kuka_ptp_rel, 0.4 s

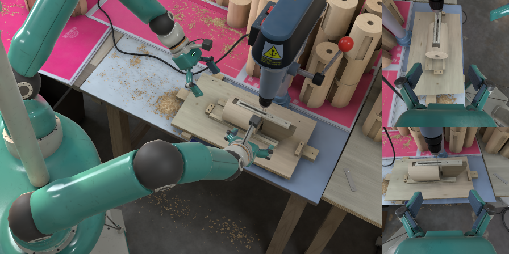R joints -2 44 103 106 19 30, 639 -43 147, 58 58 -58, 71 -70 0, 96. L joints 12 32 109 61 23 64, 581 179 150, 49 -51 -70, -71 -71 2, 96. Torso joints 531. Camera 207 -738 1282, 20 56 -81, 96 -28 5

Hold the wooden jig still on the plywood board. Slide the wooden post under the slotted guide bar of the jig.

END
